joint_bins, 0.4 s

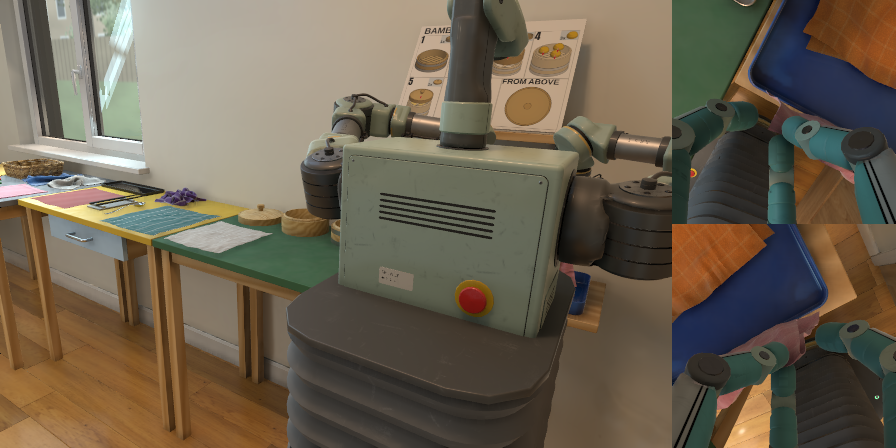R joints 99 30 -89 108 -132 112 12, 514 -111 172, 24 -3 -97, -84 -50 -19, 17, tips 0 -5 145, 28 16 147, -11 6 148. L joints 106 29 -100 108 -122 100 19, 512 113 169, 24 3 -97, 85 -50 19, 14, tips 0 7 146, 25 -14 147, -7 -6 145. Torso joints 290. Base. Camera -596 -187 484, 82 50 -28, 53 -85 3

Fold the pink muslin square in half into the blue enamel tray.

121 125 120 124 111 119 134 4 128 128 128 128 128 128 128 128 128 120 123 121 123 111 121 136 0 128 128 128 128 128 128 128 128 128 128 128 128 128
